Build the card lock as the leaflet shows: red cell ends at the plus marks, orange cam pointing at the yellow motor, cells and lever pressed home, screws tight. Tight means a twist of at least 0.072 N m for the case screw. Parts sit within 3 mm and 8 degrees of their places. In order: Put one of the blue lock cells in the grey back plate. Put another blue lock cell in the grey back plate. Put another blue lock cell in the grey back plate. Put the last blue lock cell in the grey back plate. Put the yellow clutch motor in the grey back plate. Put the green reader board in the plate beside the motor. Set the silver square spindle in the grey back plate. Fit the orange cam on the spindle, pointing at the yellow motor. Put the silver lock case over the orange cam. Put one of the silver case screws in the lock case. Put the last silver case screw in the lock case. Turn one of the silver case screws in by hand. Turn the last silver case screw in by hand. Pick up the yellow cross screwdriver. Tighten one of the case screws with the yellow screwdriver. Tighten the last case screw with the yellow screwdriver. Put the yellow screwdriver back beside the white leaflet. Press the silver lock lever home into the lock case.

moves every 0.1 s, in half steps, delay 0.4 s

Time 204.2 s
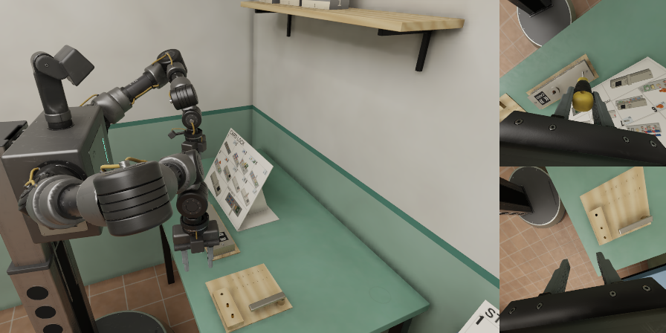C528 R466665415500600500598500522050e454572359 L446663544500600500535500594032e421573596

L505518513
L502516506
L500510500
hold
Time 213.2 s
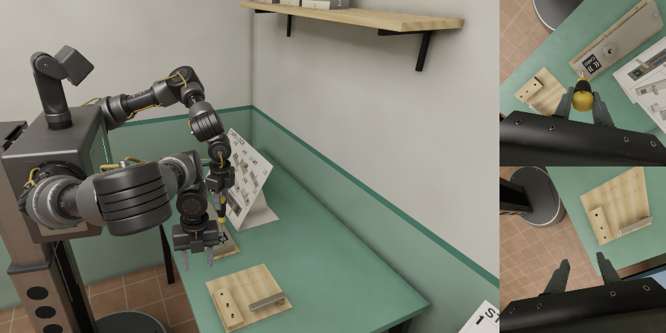C528 R465665415500600500598500522050e454572359 L475666486500600499546501589032e444577537

L497506499502620499500
L497506499502620499500e485474480
L498506501500620500500
L499506503500620500500
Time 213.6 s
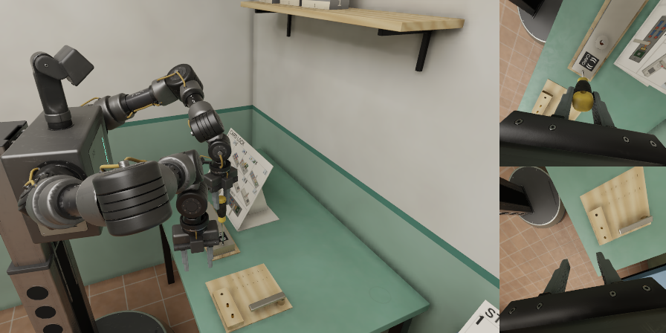C528 R466665415500600500598500522050e454572359 L475666486500600499579501561032e443574536

L499506503502620499500e495488487
L501506502502620499500e499496492
L501504502502618499500
L501504502502620499500e500500496
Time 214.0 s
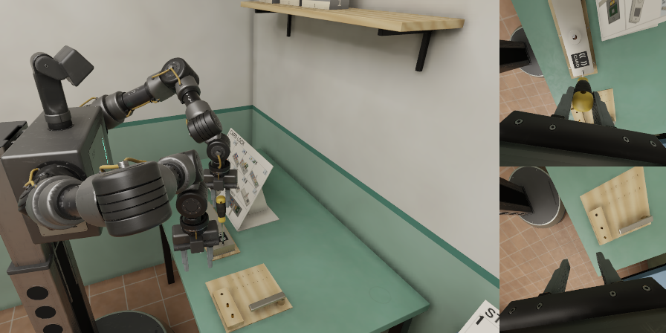C528 R465665415500600500598500522050e454572359 L475666486500600500599500486032e440569533

L501504502502620499500
L503504501502618499500e502504499
L503504501502618499500e503508503
L503504501502618499500
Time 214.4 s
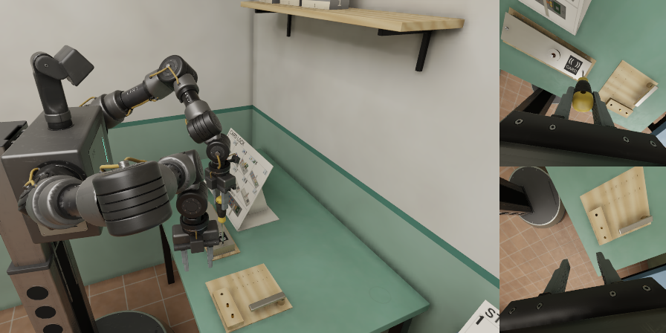C528 R466665415500600500598500522050e454572359 L475666486500600500558500418032e439567531

L503504501500620500500e500502500
L503504501500612500500e501502502
L502504499501596497500e503506503
L502504499500568500500
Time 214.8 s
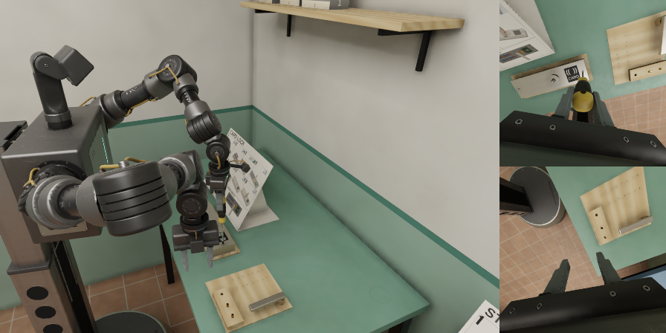C528 R465665415500600500598500522050e454572359 L475666486500600500482500402032e440567531

L502504499499540498500
L500504500499522498500
L500504500
L502504499500506500500
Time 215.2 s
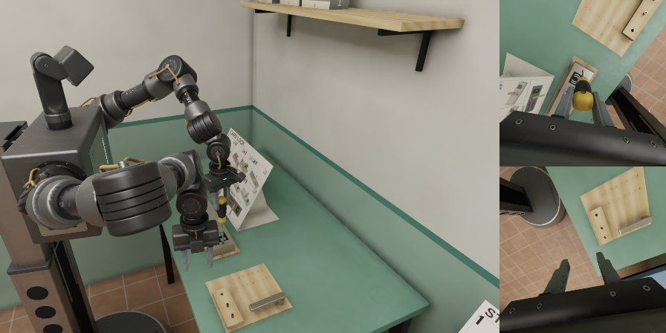C528 R465664415500600500598500522050e454572359 L475666486500600500420500440032e440567531

hold
hold
L500504500
hold
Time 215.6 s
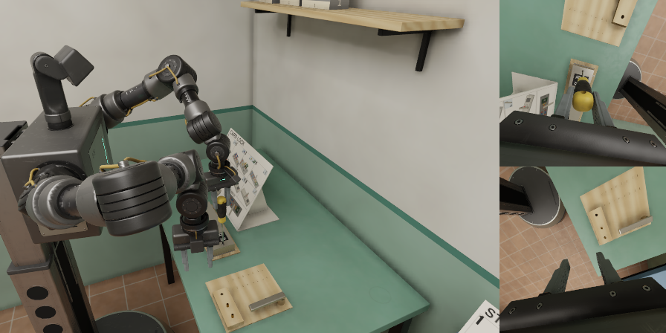C528 R465664415500600500598500522050e454572359 L475666486500600500410501456032e439567531

hold
L500504500499520498500
L500504500499542498500e504506505
L500504500499566498500
L502504499500578500500e504508505
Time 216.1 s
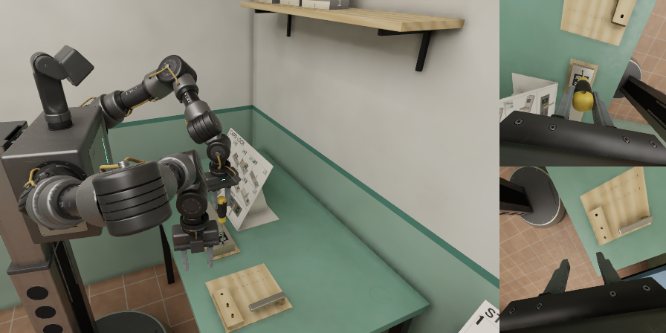C528 R465665415500600500598500522050e454572359 L475666486500600500410500457032e439567530

L502504499500566500500
L502504499500542500500
L500504500499522498500
L500504500499512498500
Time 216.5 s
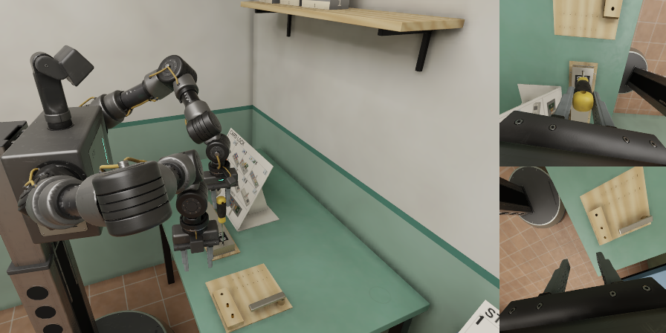C528 R465664415500600500598500522050e454572359 L475666486501600500402501480032e439567531

L500504500499508498500
hold
hold
L502504499500500500500
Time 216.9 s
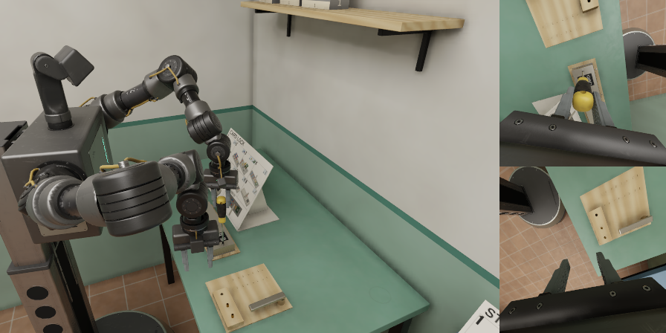C528 R466665415500600500598500522050e454572359 L475666486500600500401500510032e439567531

L502502499500496500500
L502498499
L500492500
L500478500
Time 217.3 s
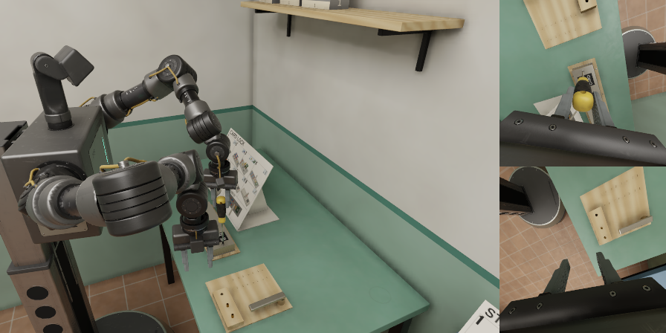C528 R466665415500600500598500522050e454572359 L475666486501600500401501512032e439567531

L500466500499494498500
L496466502493472499500
L492480501487444499500
L494492502483422501500
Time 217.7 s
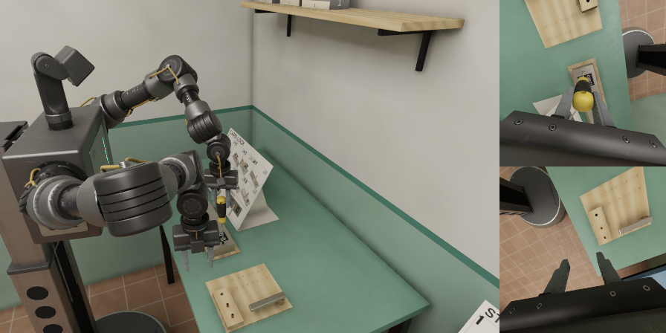C528 R466665415500600500598501522050e454572359 L475666486500600500401500511032e439567531

L495498504480410504500
L494498502477404507500
L494498500476402510500
R499492503502500499500 L492498501476404514500
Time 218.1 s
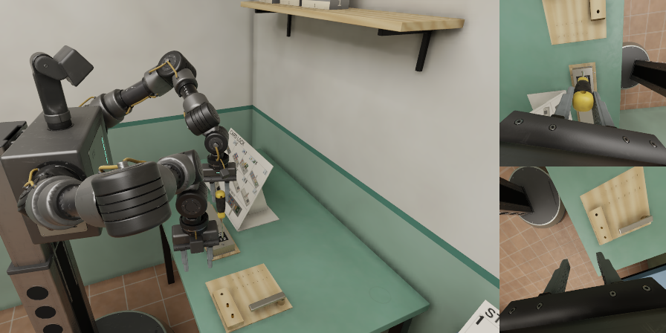C528 R465664414500600500598500522050e454572359 L474660486502600495401501486032e438565536

R500486511507500501500 L492500501475404517500
R504480542517500504500 L494498502474406522500e502538562
R510478576526500506503 L494498502475408523500
R514484607538500508500 L494498500474408526500
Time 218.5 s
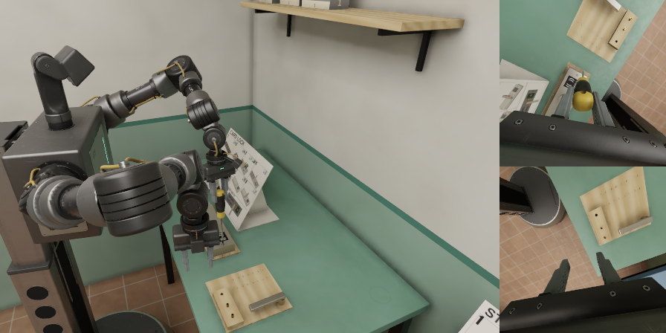C528 R466665415500600500598500522050e454572359 L474660487505598482430490429032e441571550

R517492625548500510500e521534504 L494500500473408529500
R517496629551500513500e525544503 L496500502473410533500
R517494629553500513500e528552506 L496500502472412536500
R517494629554500510500e530560509 L494500500471412540500
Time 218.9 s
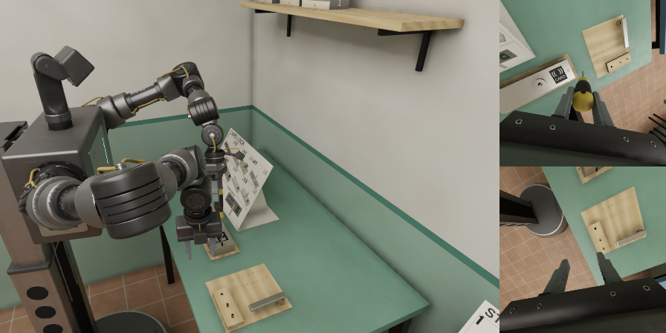C528 R467661425497599513598500522053e454573359 L473660487507595468489469405032e442578562

R517492625551500509500 L494500500469414541500
R516494610542500508500 L496502500469416545500
R514494590534500508500 L496504500468418548500
R508496560523500503500 L497504499469422550500e486550540
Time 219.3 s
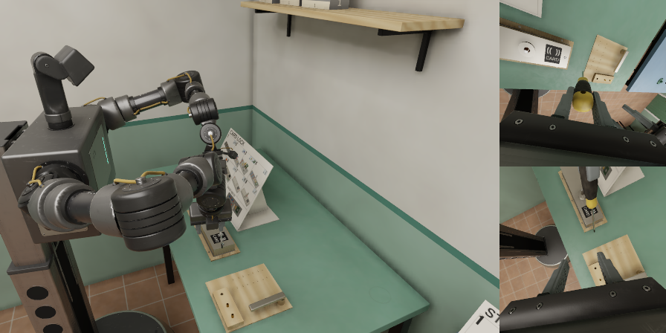C528 R470660450489589545597501522053e459580361 L472660487510589456552458426032e441588573

R504498531513500501500 L497504499471428549500
R500498511 L497504497475440543500
R500498504 L497504497478452535500
L499502498486470523500
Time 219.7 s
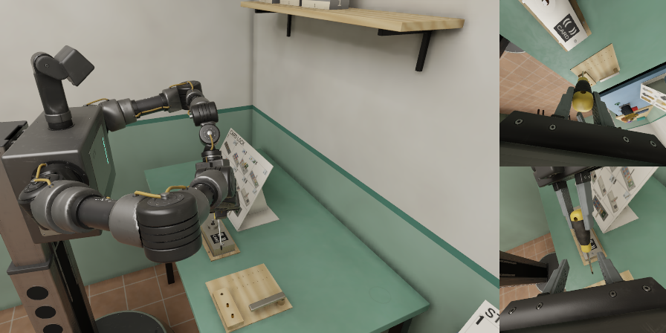C528 R473658470484574566597501523053e465590365 L471661487512582444593471477032e439599582

L502500499492484512500
L500500500
L499502498498498501500
hold
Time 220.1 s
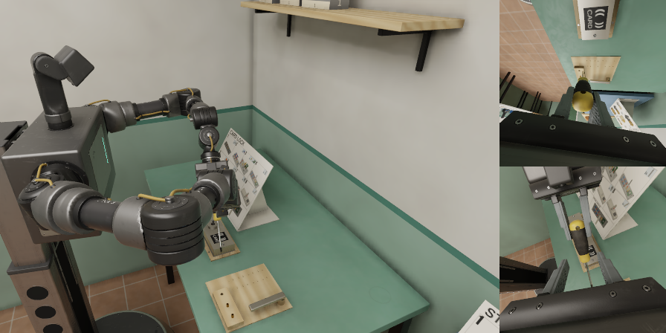C528 R473658473484571569597500523053e466593366 L470662487514575436598497518032e437608588

hold
L499498503
hold
hold
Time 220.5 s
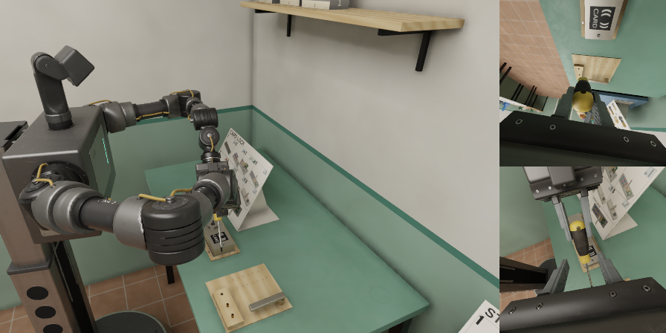C528 R474658473484571569597500523053e466593366 L471662486514574435598501522032e436610589

hold
R498506505 L500500500
R497514514
R494528526501502502500
R490538539
R490538539
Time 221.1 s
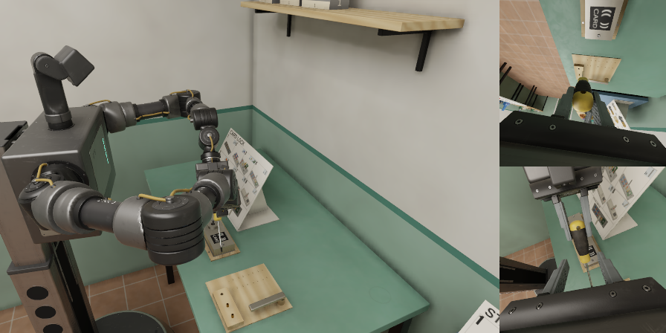C528 R474658473484571569597500523053e466593366 L470662487514574435598501522032e436610589

R492532532e517512536
R494524522e512506523
R495516515e508506520
R496510510e505508513
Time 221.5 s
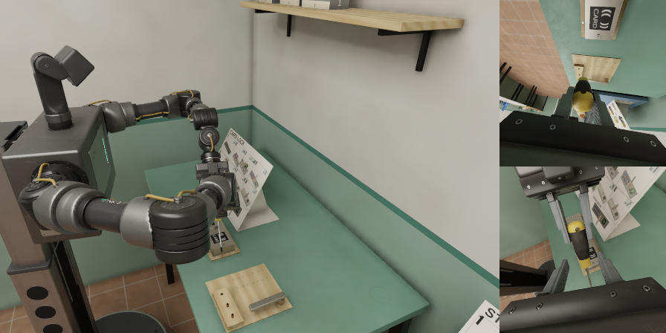C528 R472663477484571569598500522053e469596370 L471662487514574435598501522032e436610589

Re502502506
R499502503
hold
R500500500
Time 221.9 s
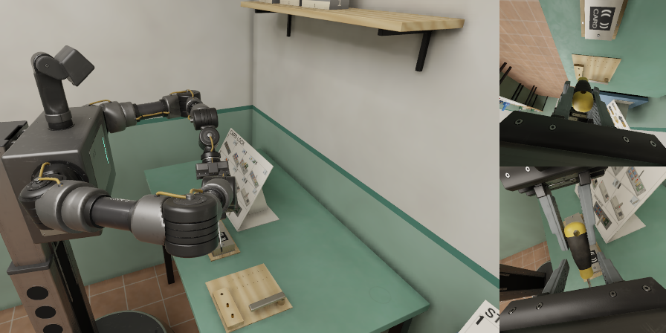C528 R471668483484571569598500522053e472598376 L471662487514574435598501522032e436610589

R500500500498500501460
R500500500498500501460
R500500500500500500460
R500500500500500500466
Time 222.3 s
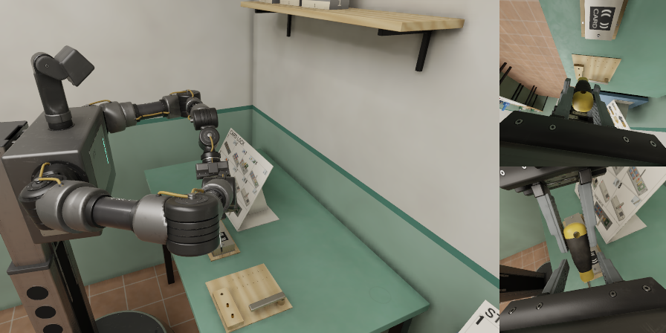C528 R471669484484571569598500522053e472599377 L471662487514574435598501522032e436610589

hold
hold
hold
hold
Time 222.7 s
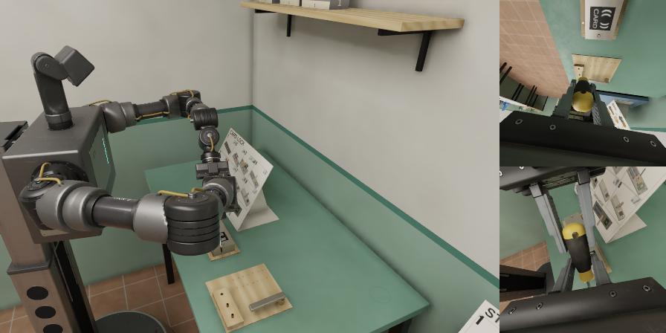C528 R471669484484571569598501522031e472598377 L470662487514574435598501522032e436610589

L500500500500500500518
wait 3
L499496503
L497490508
L495478519
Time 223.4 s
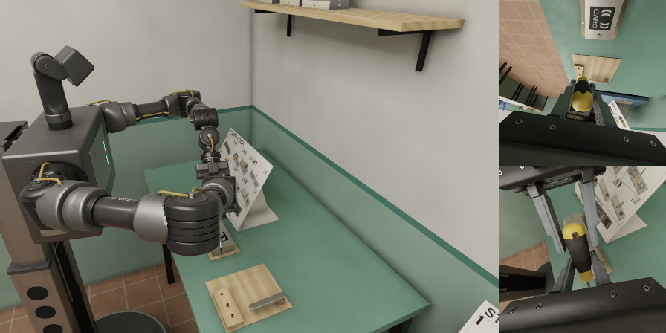C528 R471669484484571569598501522031e472598377 L471662487514574435598501522046e436610589

L492462532
L491452541
L489452541
L490448539510500502500
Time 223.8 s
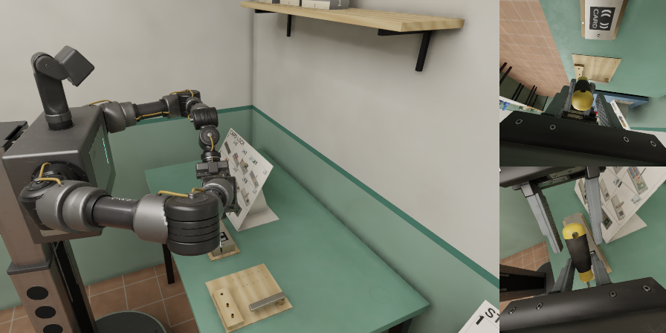C528 R471669484484571569598501522031e472598377 L470661487514574435598501522050e436609589

L490436534525502503500e496406484
R499498498 L486432538538504504500
L476444551545506505500
L470462569549508508500
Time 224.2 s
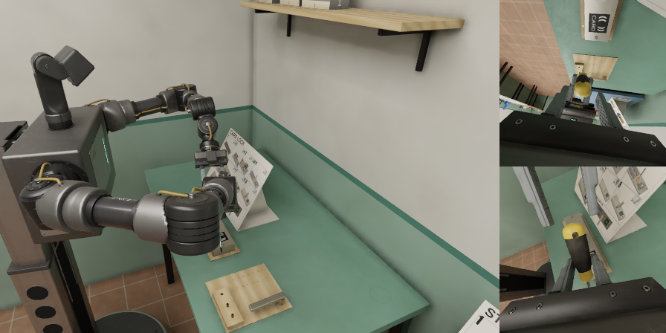C528 R471669484484571569598501522031e472598377 L469653494514574435598501522050e431605595

L467482581549508508500e480400467
L465494588549508508500e471396467
L465500586547508509500e467398462
L467500581542506508500e467410462
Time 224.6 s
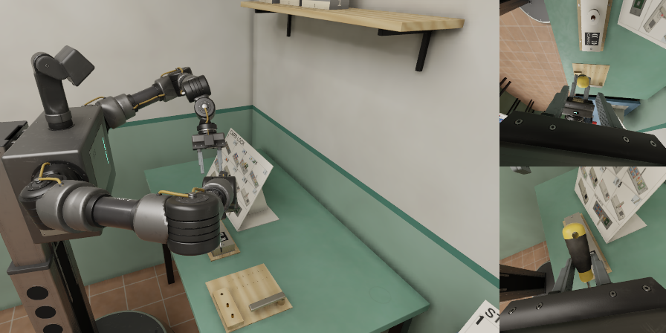C528 R471669483484571569598501522031e472598377 L466641503511587452598499520050e430585591

L470500569535504507500e471428467
L477500553526504506500e477448475
L486500534517502504500e483466481
L494500516e491482489
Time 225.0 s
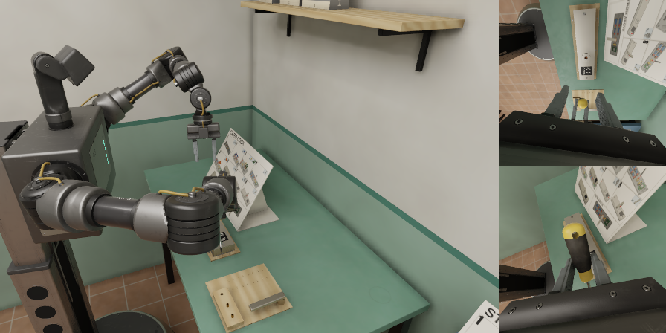C528 R471669484484571568598501522031e472598377 L459639519504598481599498514050e425566586

L498500505
hold
hold
R499494498497498497500
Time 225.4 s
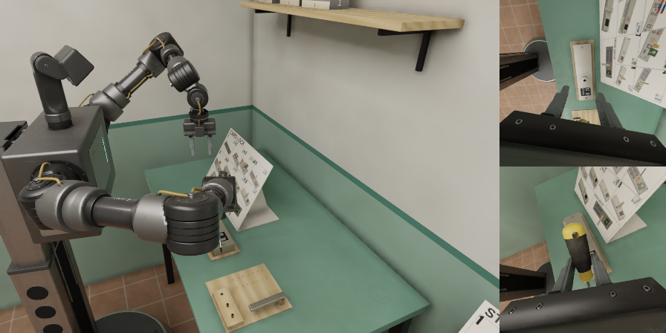C528 R471669483484571569598501522031e472598377 L455639530500600499599500511050e420555581

R498488494491496493500
R489478483480488484500
R478476468469482478500
R469480457461476475500
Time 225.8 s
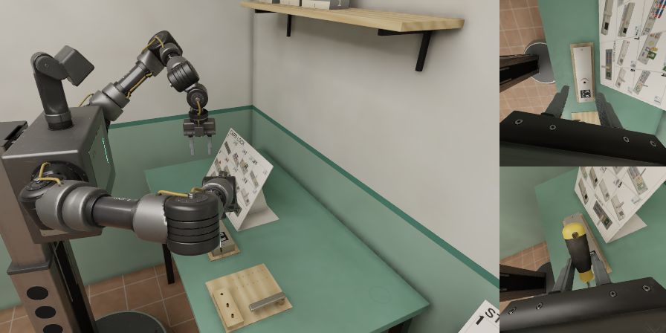C528 R471669483484571568598501522031e472598377 L454639530500600500599500511050e419554580

R466490449457474475500
R467498447453472476500
R466502445454470478500
R466502445453470481500
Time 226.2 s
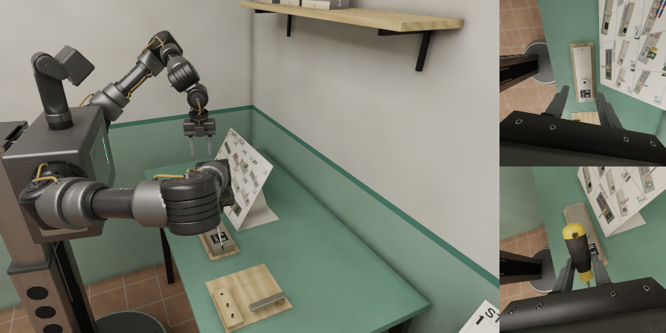C528 R468665479487582556595494531031e472589380 L454639530500600500599500511050e419554580

R466502445454472484500
R470500450460476486500
R474500459470480491500e483460559
R482500473481486495500
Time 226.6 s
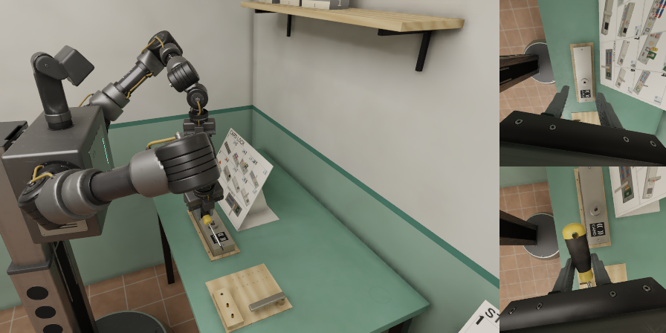C528 R462665469493596528586491551031e470574391 L454639530500600500599500511050e419554580

R489500485488492498500
R497500493
hold
hold
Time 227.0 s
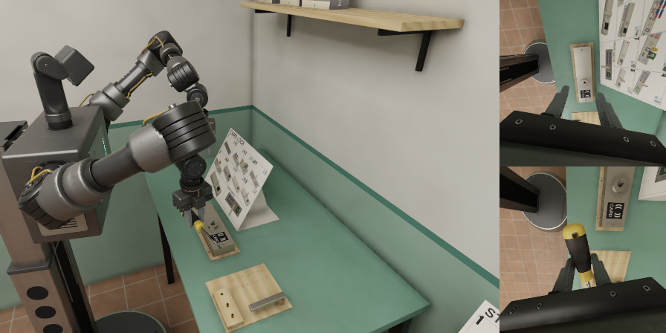C528 R456665460499600503576498564031e467564404 L454639531500600500599500511050e419554580

hold
B501500503
B505500513
B511500528
L502502506 B517501543
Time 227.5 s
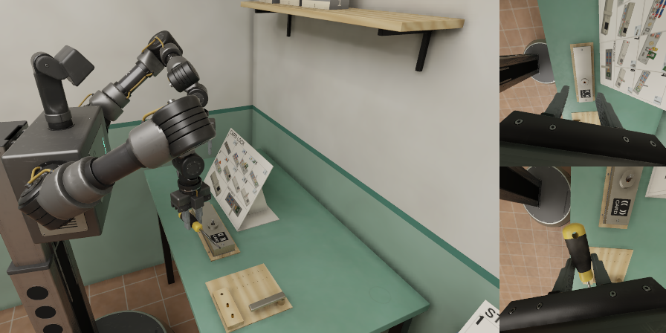C528 R456665459500600500575500566031e466562407 L454639530500600500599500511050e419554580

B522501555
L501502508 B525501563
R500500504 B528502569
B529502573
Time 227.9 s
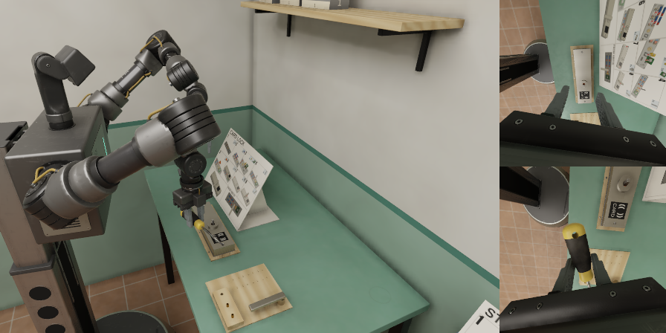C528 R458665462500600500572500569031e471562412 L454639534500600501599500515050e417554583

B529502572
B527502569
B525502563
B522501554
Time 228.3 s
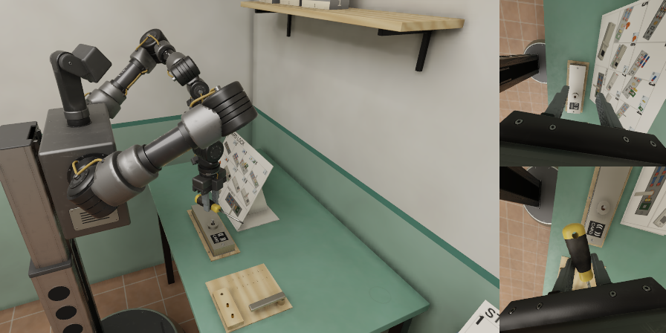C528 R468665486500600500558500581031e490562438 L451639556500600500594500533050e405554597

B517501541
B512501529
R500498494 L500498494 B506500514
R500498494 L502498495
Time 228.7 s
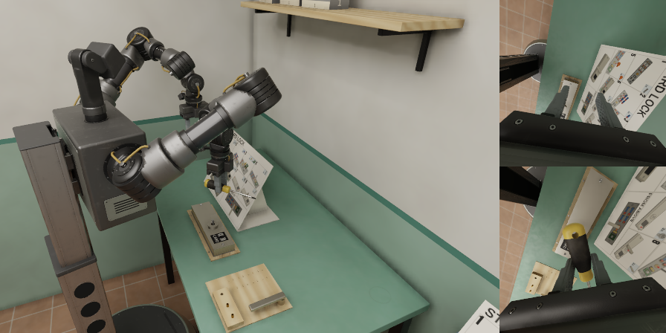C528 R474665514500600499540501592031e505562472 L442639578500600500585500552050e389554609

hold
L500498496
hold
hold
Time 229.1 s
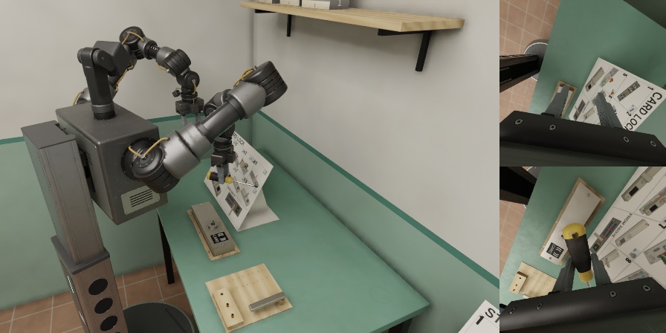C528 R474665526500600499532501595031e509562487 L437639588500600500580500560050e382554613

R501486502
R502468499
R510432498
R520406500500508500500
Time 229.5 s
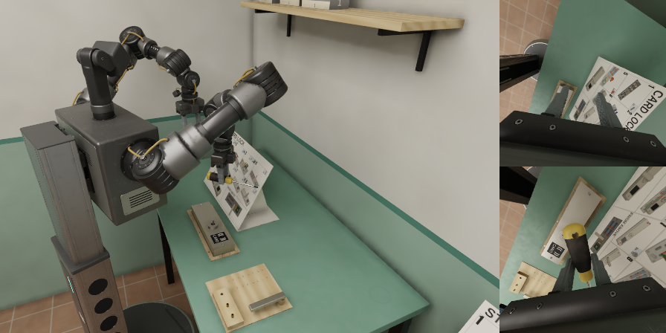C528 R474665525500600500532500595031e509562486 L437639587500600500580500560050e382554613

R529406503500538500500
R537424506500572500500e487462453
R542446506500590500500e492476464
R549458508500596500500e497486473
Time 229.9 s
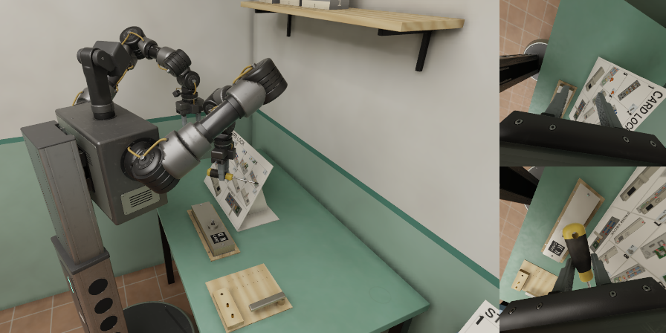C528 R475659525500600500532500595031e508558483 L437639587500600500580500560050e382554613

R552470506500596500500e504498479
R554478506499594498500e505502485
R554486506499594498500e507508491
R553488508500596500500e510510494
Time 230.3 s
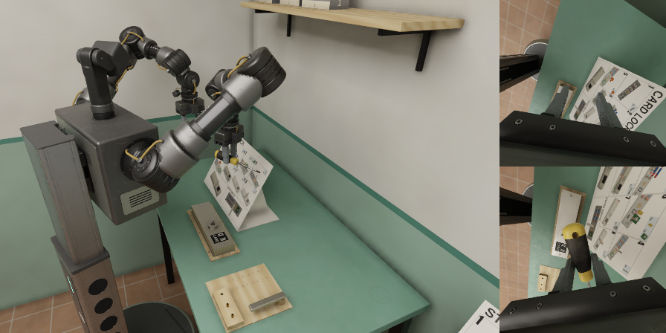C528 R482643526500600500566500575031e506550473 L437639587500600500580500560050e382554613

R553494508500596500500e512512497
R554498506499596498500e513514499
R554500506499596498500e511516500
R552500506500596500500e512516502
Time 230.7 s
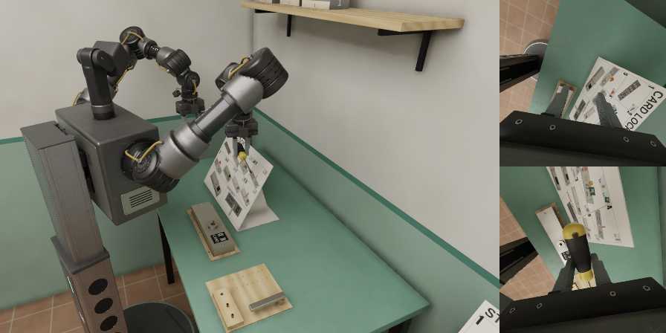C528 R492638528500600500598500519031e507551469 L437639587500600500580500560050e382555613

R552500506500596500500
R553498508499596498500e504506505
R553500508499594498500e497500508
R551498509500594500500e499502509
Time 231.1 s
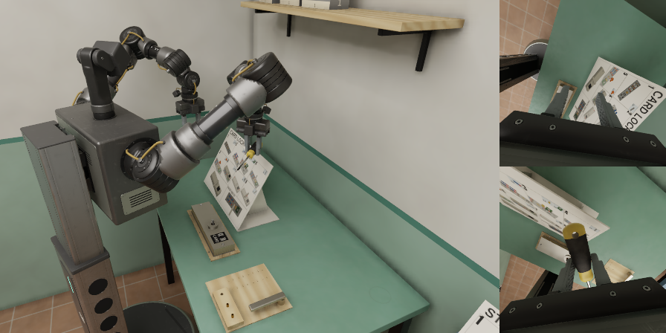C528 R503638529500600500589500455031e510554468 L437639587500600500580500560050e382554613

R552498506500596500500e508512508
R556500505499596498500e509516511
R559502506499594498500e500506515
R560504508500596500500e499508518
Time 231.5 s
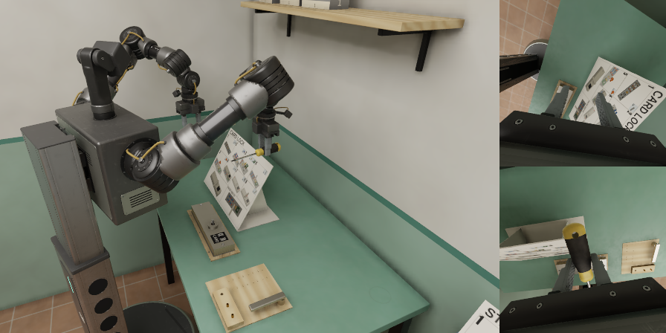C528 R514638531500600500543500410031e511555469 L437639587500600500580500560050e382554613

R558508510500594500500e506518519
R560520508499592498500e514532522
R564542508499578498500
R566568507500562500500
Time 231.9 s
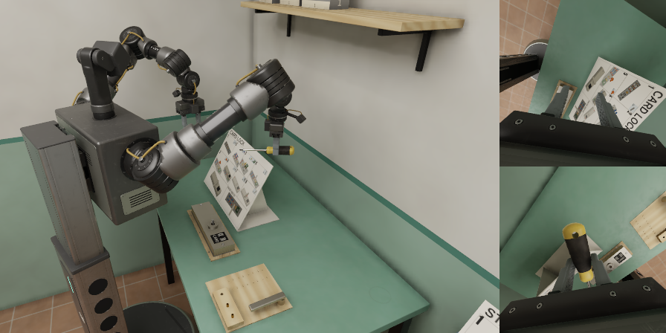C528 R525638532500600500478500402031e512558472 L437639587500600500580500560050e382554613

R562596509500534500500
R553614508
R541628505
R529634503
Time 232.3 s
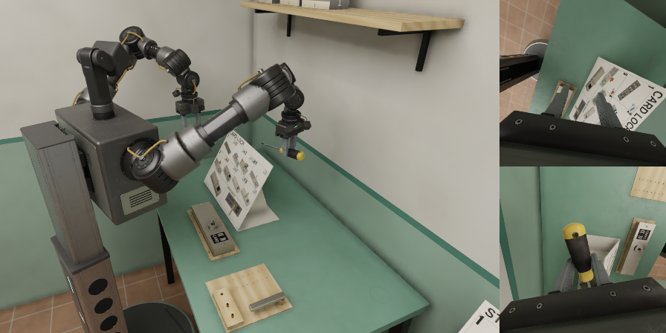C528 R537642534500600500426500433031e514563476 L437639587500600500580500560050e382554613

R520634502
R513634501e521596509
R507632501e516598508
R503626501502500499500e510590509
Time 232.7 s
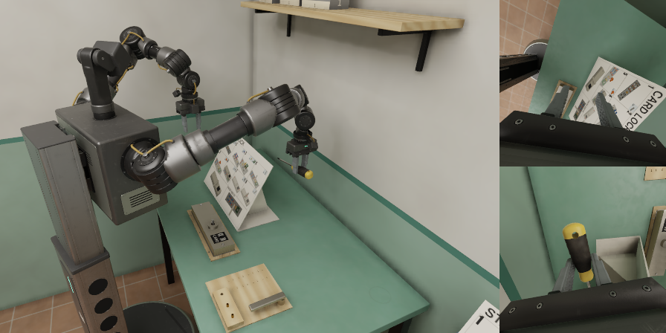C528 R548663535499600499416499445031e520578482 L437639587500600500580500560050e382554613

R500608500
R498584501
R498550501
R498526501
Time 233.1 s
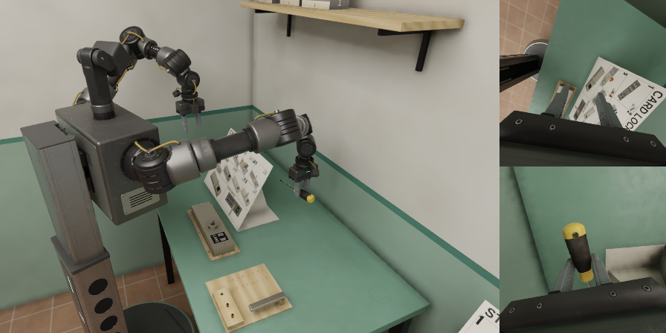C528 R551690535500600499416499445031e524597485 L437639587500600500580500560050e382554613

R498508501
R498504501
hold
hold
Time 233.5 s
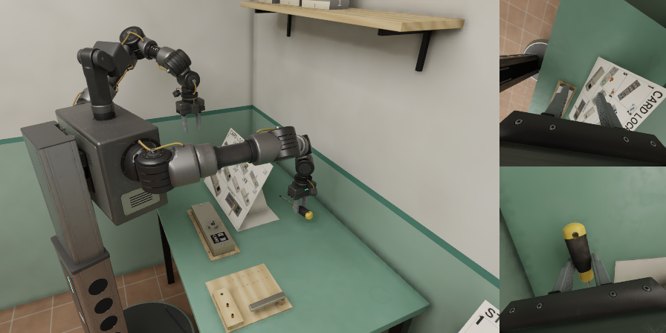C528 R551707535500600500416500445031e524609487 L437639587500600500580500560050e382555613

hold
hold
hold
R501504497
